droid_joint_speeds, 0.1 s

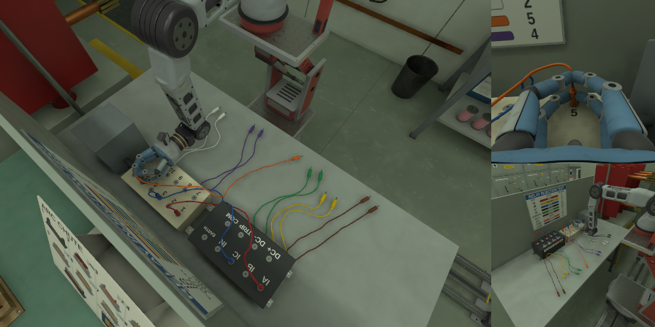R joints -6 83 104 6 -98 93, 820 44 109, 100 0 2, 0 -100 -3, 0, tips 18 -5 142, 18 4 143, -18 10 144, -18 -10 144. Torso joints 591. Base. Camera 862 500 830, -36 -28 -89, -64 77 1

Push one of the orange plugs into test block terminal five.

[0.02, -0.05, 0.03, -0.02, 0.01, 0.00, 1.00, 0.000, -0.066, 0.052, 0.000, 0.072, 0.083, 0.000, 0.079, 0.074, 0.000, -0.069, 0.081, 0.000, 0.000, 0.000, 0.00]
